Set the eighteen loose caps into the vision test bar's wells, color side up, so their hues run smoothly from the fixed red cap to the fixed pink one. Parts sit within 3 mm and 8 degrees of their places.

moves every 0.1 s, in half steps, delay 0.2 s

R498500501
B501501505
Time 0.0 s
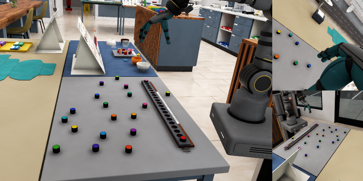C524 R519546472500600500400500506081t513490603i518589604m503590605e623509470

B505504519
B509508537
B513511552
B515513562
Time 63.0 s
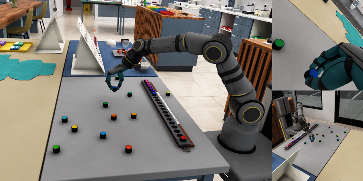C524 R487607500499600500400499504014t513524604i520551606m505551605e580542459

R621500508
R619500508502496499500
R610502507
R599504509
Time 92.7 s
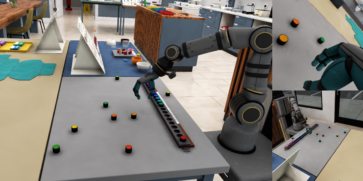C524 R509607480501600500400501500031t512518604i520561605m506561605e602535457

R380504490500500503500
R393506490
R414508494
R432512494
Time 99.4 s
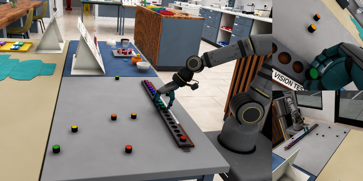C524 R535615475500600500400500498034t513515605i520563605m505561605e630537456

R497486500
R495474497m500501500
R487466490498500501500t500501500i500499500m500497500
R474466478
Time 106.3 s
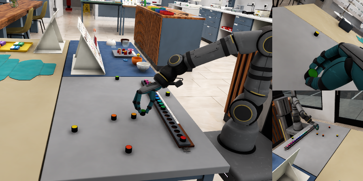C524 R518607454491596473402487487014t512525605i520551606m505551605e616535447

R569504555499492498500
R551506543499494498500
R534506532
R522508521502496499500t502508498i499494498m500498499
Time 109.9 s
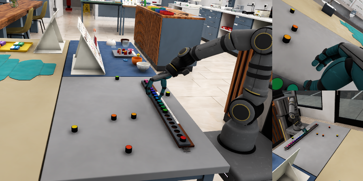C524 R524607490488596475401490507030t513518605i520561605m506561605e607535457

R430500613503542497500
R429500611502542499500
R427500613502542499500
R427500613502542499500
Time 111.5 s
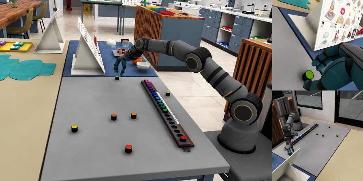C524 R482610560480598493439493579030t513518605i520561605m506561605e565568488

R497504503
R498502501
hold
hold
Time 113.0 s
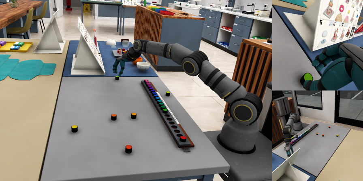C524 R481613561479598493440492580030t513518605i520561605m506561605e564570489

R499520498t500505500i500496500m500495500
R499514498i500496500m500495500
Rt500505500i500496500m500495500
Rt500504500i500496500m500495500
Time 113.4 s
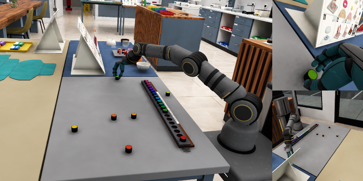C524 R481616561479598494440492580023t513522605i520558605m506556605e564570489

Rt500504500i500496500m500495500
Rt500499500i500495500m500499500
Ri500495500
R500496500t500503499i500500499m500498499
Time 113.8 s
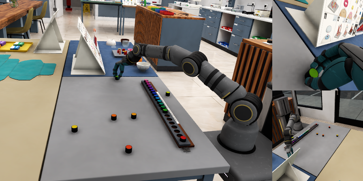C524 R481616561479598494440492580017t513524605i520553605m506553606e564570489

R500486500t500509498i500500499m500496498
R502472496t501513497i499498499m499494498
R507460486500496500500
R514454476500492500500t500510497i499496499
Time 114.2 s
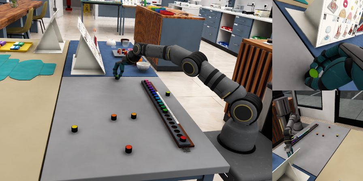C524 R481615561479598493440492580015t513525604i520553605m506552605e564570489

R527460454499484498500
R540468436499476498500i500495499
R552480412500468500500m500494498
R559492399500464500500t500510497m500493497
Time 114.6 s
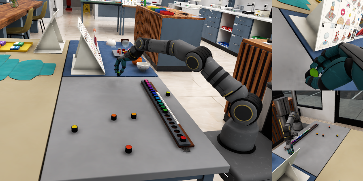C524 R485608555480598492434493575014t513526604i520553605m505552606e569560485

R564498389500462500500t500511497
R564500387499460498500
R566500388500460497500
R564500389499458498500
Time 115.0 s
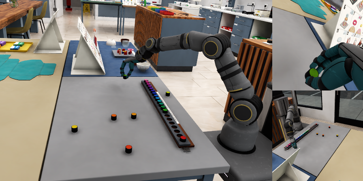C524 R495607536481598488420492559014t513525604i520552605m505552605e582545477

R565500391499460498500
R565498391499460498500
R564498389499460498500
R564500389499458498500
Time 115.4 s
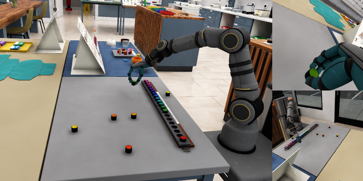C524 R507607517485598484408492538014t513525604i520552605m505552605e595538469

R564500389499460498500
R564500389499460498500
R564498389499460498500
R563500391499458498500
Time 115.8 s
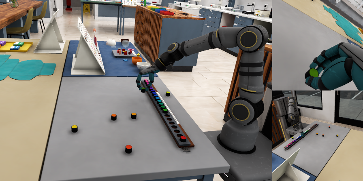C524 R518607497490598482401492515014t513525604i520552605m505552605e605535459

R563498391497460500500
R563500391497460500500
R557500400499464498500
R551502411499466498500
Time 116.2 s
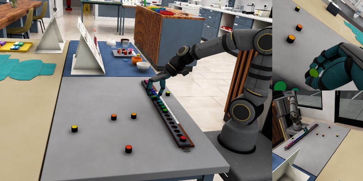C524 R529607478494598480401492491014t513525604i520552605m505552605e615535449

R541504430497474497500
R531508446499480498500
R520508465499486498500
R512508477499490498500
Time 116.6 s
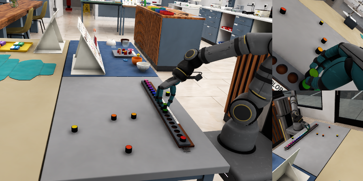C524 R537608464498598479404493475014t513525604i520552605m505552605e623536444

R505504488i499495498
R502504493
hold
hold
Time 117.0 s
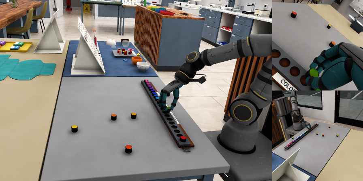C524 R539609461500598479405493471014t513525604i520552605m505552605e624537443

hold
hold
hold
hold
R497500503
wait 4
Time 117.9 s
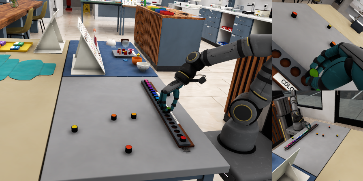C524 R538609461500598478405493471014t513525604i520552605m505552605e624537444

R500510500
R500520500
R500526500
R497526500t500508498i499496499m500495498
R497520500t500503500i500499500m500498500
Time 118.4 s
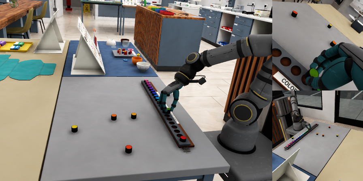C524 R539611461500598478405493471014t513525604i520552605m505552605e623536444

R497514500t500499500i500501500m500501500
R498508501t500499500i500501500m500501500
Rt500499500i500502500m500502500
Rt500498500i500503500m500503500
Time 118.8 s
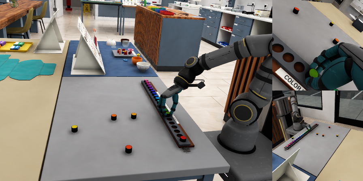C524 R538614461500598478405493471017t513524605i520553605m505553606e622536446

Rt500494500i500506500m500508500
Rt499492500m500509500
Rt499491500i500504500m500508500
R500502500t499491500
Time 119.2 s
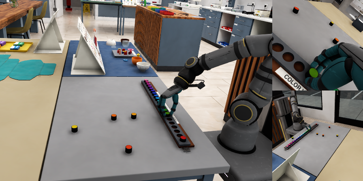C524 R538614461500598478405493471024t513522604i520559605m505560605e622536446

R500494500t499492500m500499500
R500482503t499495501
R500470513501500502500t500501500
R502466524503502500500t500504500m500499500
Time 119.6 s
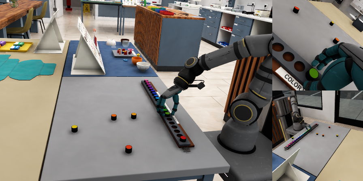C524 R538614461500598478405493470034t512515604i520560605m505563605e622536445

R504470546504504499500
R507478567507508499500
R509486592510510499500
R513494609512512498500
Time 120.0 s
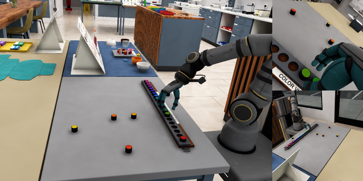C524 R539608468499598481404494473031t512517604i520560605m505561605e623536445

R513498619513512497500
R513500622514514498500
R513500622514514498500
R513500622514514498500
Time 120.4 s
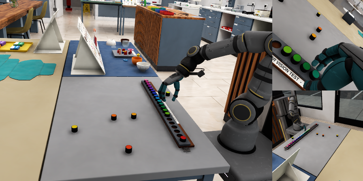C524 R542607488499599488402496479030t512518604i520560605m505561605e618535449

R512502615514512498500
R511506600513510497500
R508510582512508498500
R506512563507508499500
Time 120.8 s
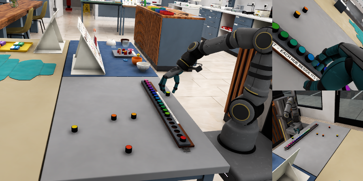C524 R544607506499600495401498486030t512518604i520560605m505561605e612534456

R503512544506506501500
R503512529
R501510517
hold
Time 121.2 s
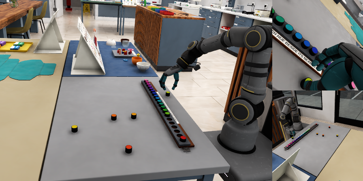C524 R546610517500600499401500490030t512518604i520560605m505561605e608535460

R498504504502500499500
hold
hold
R499500498
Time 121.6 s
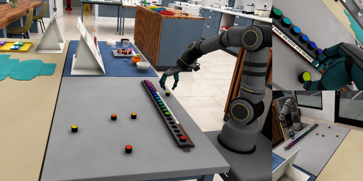C524 R546611518500600500400500490030t512518604i520560605m505561605e607535461

hold
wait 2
R497510500
R497518500
R497526500
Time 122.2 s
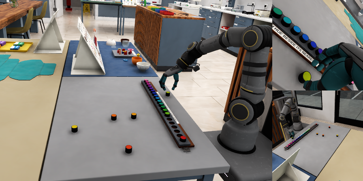C524 R546612518500600500401500490030t512518604i520560605m505561605e607535461

R497524500t500502500i500498500m500497500
R497520500t500504500i500496500m500495500
R499514498i500496500m500495500
R500508500t500504500i500496500m500495500
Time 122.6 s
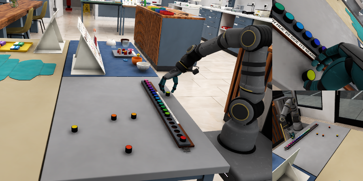C524 R546615518500600500401500490027t513519604i520559605m505559605e606535462

R500504500t500504500i500496500m500495500
Rt500504500i500496500m500495500
Rt500504500i500496500m500495500
Rt500499500i500496500m500500499
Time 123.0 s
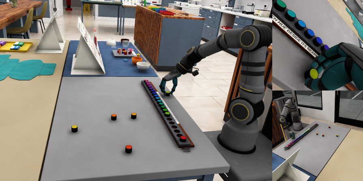C524 R546616518500600500401500490017t513523604i520554605m505553606e606535463

R497498500m500500499
R499486498t500505499i499499500m500497499
R499472496t501511498i499498499m500494499
R498458486500498500500t501508498i499499499m500496499
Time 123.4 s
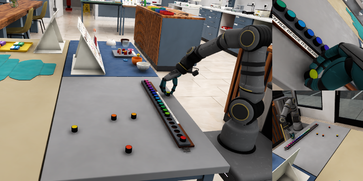C524 R546616518500600500400500490017t512522605i520551605m505552605e606535462

R496456470500494500500t501508498i500498499m500496498
R494460443500488500500i500497499m500495498
R492470415500482500500
R490482388500478500500t500507498i499497499e544502443
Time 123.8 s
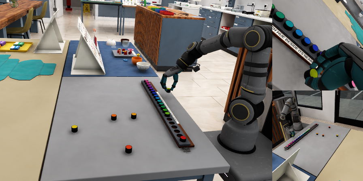C524 R545609514500600500401500487015t513524604i520552605m505552605e610534458

R489492374500474500500t500508498e544504440
R488498364500474500500t500510498i499496499m500494498
R487500362500472500500t500511497
R489500361497472500500m499494497
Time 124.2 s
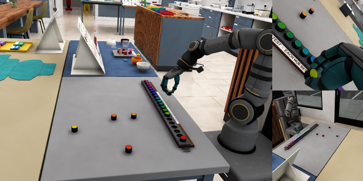C524 R543607493500600501404500473015t513524604i520552605m506551606e618535448

R488500364497472500500m499493497
R489502374497474500500
R490504388500478500500
R491508411500482500500
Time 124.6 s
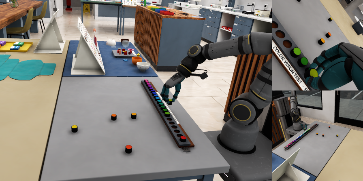C524 R541607470500600500409500458014t513525604i520552605m505551605e626537442

R493508433498486501500
R496508454497490500500e503502495
R496506470
R497506484500496500500
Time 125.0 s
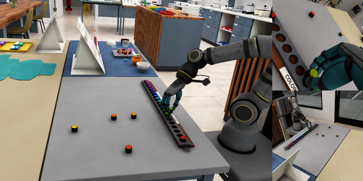C524 R540608456500600500414500449014t513525604i520552605m505551605e629538441

R498504491
hold
hold
hold
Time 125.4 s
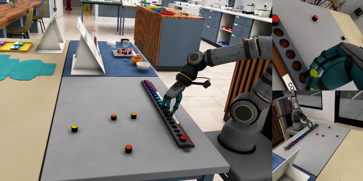C524 R540609454499600501415500448014t513525604i520552605m505551605e629538440

R497510503
R497520503
R497526503
R498524501t499507498i500497499m500495498
R498520501t500502499i500499499m500498499
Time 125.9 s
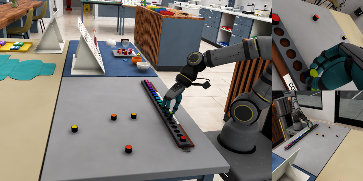C524 R540611454500600500415500448014t513525604i520552605m505551605e628538441

R498516501t500499500i500501500m500501500
R497508500i500502500
Rt500499500i500502500m500502500
Rt500498500i500503500m500503500
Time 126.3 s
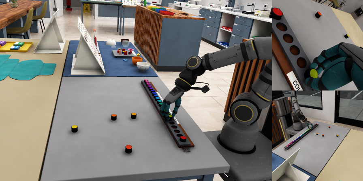C524 R539614454500600500415500448017t513523604i520553605m505552606e627537442

Rt500494500i500506500m500508500
Rt500493500i500506500
Rt500494500
R498498501t500499500
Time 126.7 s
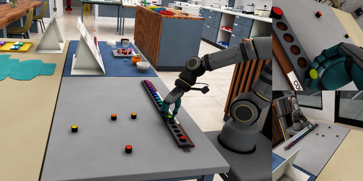C524 R539614454499600500415500448028t513518604i520558605m505559605e627537442

R498488501t500501500
R496476501t500502500
R485468497499502498500
R470466492499504498500
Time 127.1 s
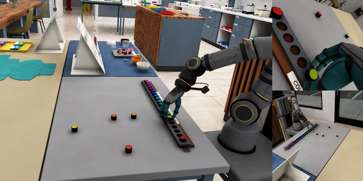C524 R539613454500600500415500448031t513517604i520560605m505561606e627538442

R443472482496508498500
R417480475496510498500
R392490467494514499500
R376496463494516499500
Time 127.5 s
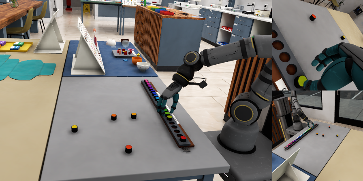C524 R533608452500600499413500451030t513518604i520560605m505561606e622536444

R367500459494516499500
R365500459493518498500
R363500458492518499500
R363500458493518501500
